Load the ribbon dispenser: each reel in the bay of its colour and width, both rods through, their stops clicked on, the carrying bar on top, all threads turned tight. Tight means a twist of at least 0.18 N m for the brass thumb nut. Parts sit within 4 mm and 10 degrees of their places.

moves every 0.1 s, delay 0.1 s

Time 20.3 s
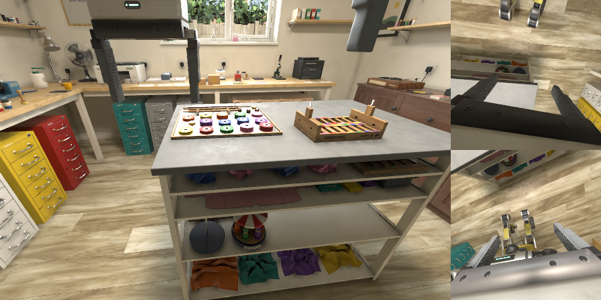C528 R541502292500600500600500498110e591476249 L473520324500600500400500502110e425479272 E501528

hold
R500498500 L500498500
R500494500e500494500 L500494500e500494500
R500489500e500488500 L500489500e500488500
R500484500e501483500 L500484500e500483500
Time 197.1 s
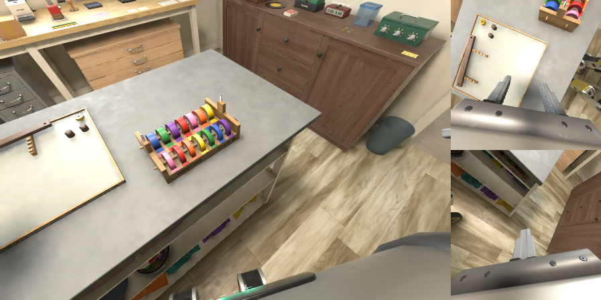C552 R625581324462578549509450586000e624545229 L403557283507594534576517438061e373531203 E486552

B500500497
B500500496
B500500495
B500500495
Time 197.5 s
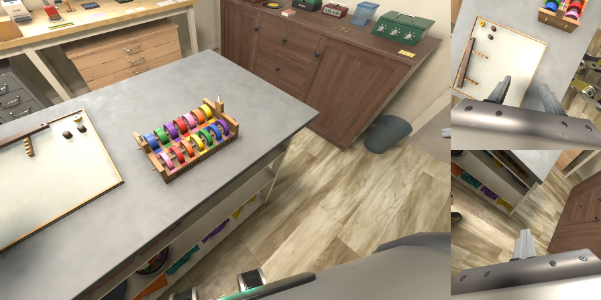C552 R625581324462578549509450586000e624545229 L403557283507594534576517438061e373531203 E486552

B500500495
B500500494
B500500494
B500500493
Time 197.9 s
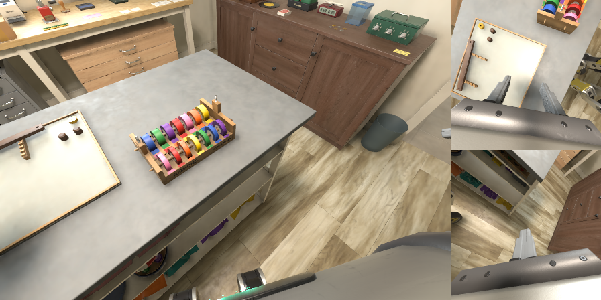C552 R625581324462578549509450586000e624545229 L403557283507594534576517438061e373531203 E486552

B500500493
B500500493
B500500492
B500500492
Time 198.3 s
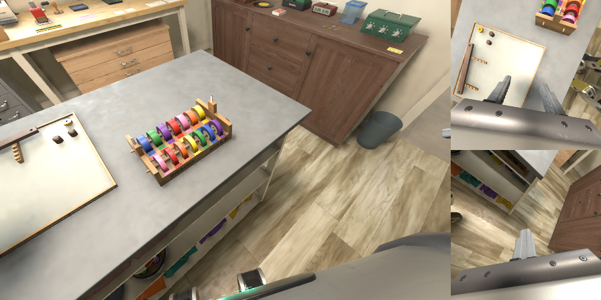C552 R625581324462578549509450586000e624545228 L403557283507594534576517438061e373531203 E486552

B500500492
B500500492
B500500491
B500500491
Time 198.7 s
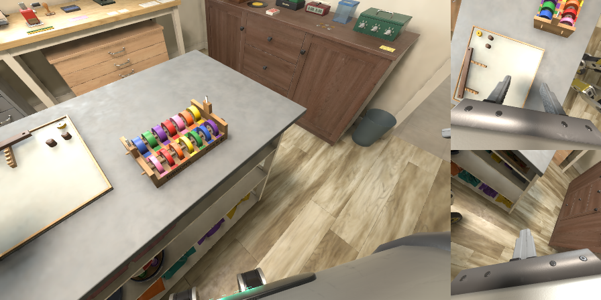C552 R625581324462578549509450586000e624545228 L403557283507594534576517438061e373531203 E486552

B500500491
B500500492
B500500492
B500500491
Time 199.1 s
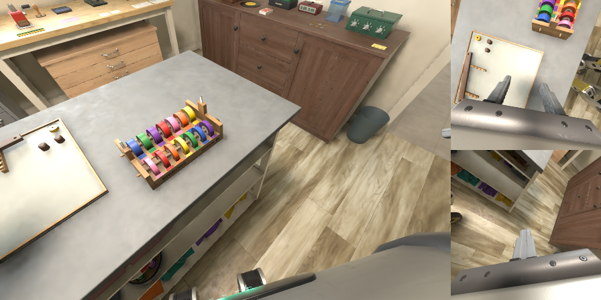C552 R625581324462578549509450586000e624545229 L403557283507594534576517438061e373531203 E486552

B500500491
B500500492
B500500492
B500500492
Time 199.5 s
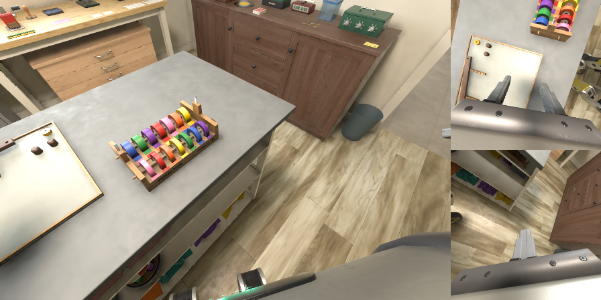C552 R625581324462578549509450586000e624545229 L403557283507594534576517438061e373531202 E486552

B500500492
B500500492
B500500493
B500500493
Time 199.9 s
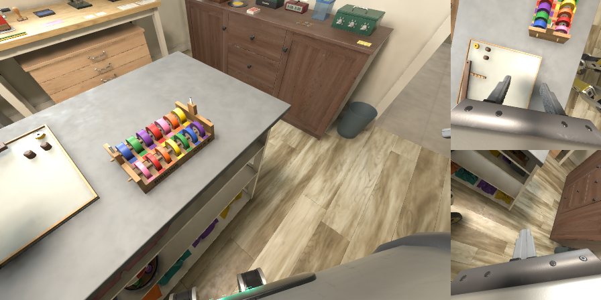C552 R625581324462578549509450586000e624545229 L403557283507594534576517438061e373531203 E486552

B500500494
B500500494
B500500494
B500500495
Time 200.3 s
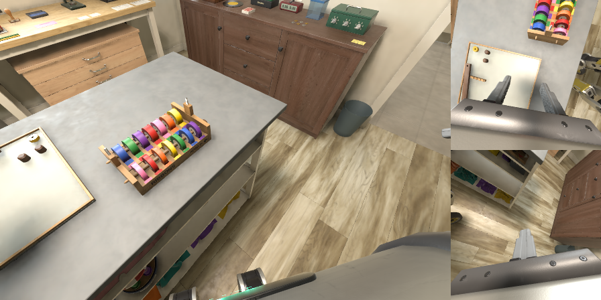C552 R625581324462578549509450586000e624545229 L403557283507594534576517438061e373531203 E486552

B500500496
B500500496
B500500496
B500500497
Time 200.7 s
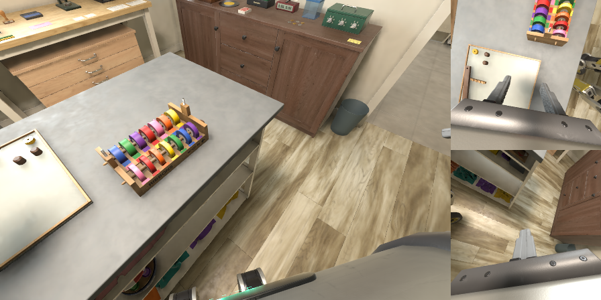C552 R625581324462578549509450586000e624545229 L403557283507594534576517438061e373531203 E486552

B500500498
B500500498
hold
hold
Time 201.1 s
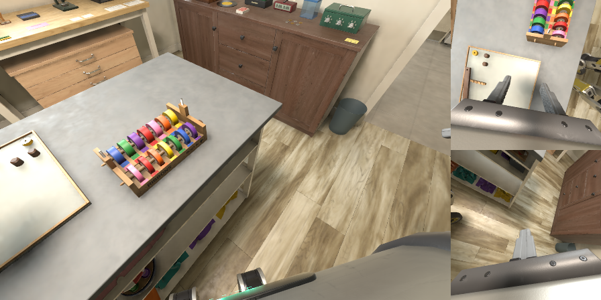C552 R625581324462578549509450586000e624545229 L403557283507594534576517438061e373531202 E486552

B500500495
B500500483
B500500471
R501500499 B500500470
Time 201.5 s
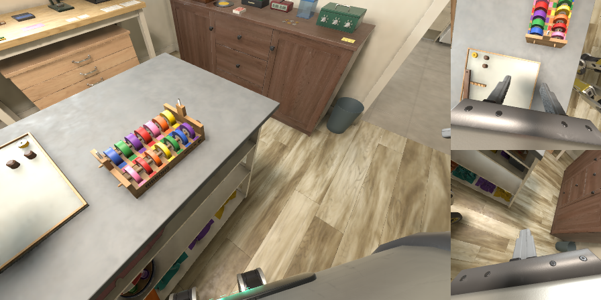C552 R625581324462578549509450586000e624545229 L403557283507594534576517438061e373531202 E486552

B500500481
R499500500
R499500501
hold
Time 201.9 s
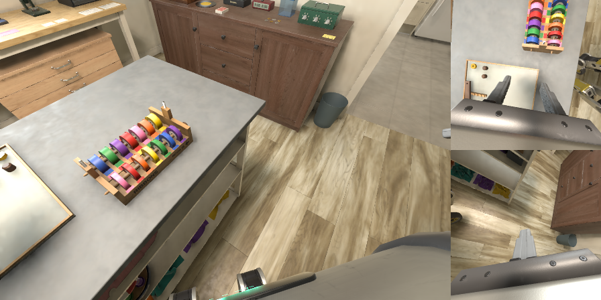C552 R625581324462578550509450586000e624545229 L403557283506594534576517438061e373531202 E486552

hold
hold
E505500
E524500
E555500
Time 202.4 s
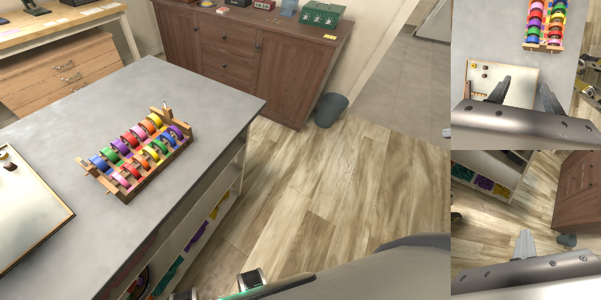C552 R626581323463578550510450586000e624545227 L403557284507594534576517437061e372531204 E487552

E585500
E601500
E597500
E571500
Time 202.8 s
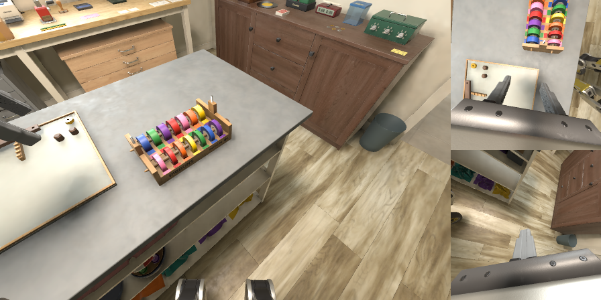C552 R650581273483578560539450577000e615545185 L428557315518594529549517414061e371531250 E507552

hold
hold
hold
hold
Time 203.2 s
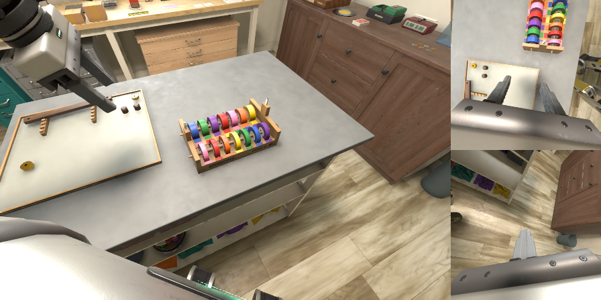C552 R656581244494578562553450568000e604545164 L445557327523594525532517407061e377531273 E518552

hold
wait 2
L497510514499500502494
L493520530497500506500
L488528540492499516494
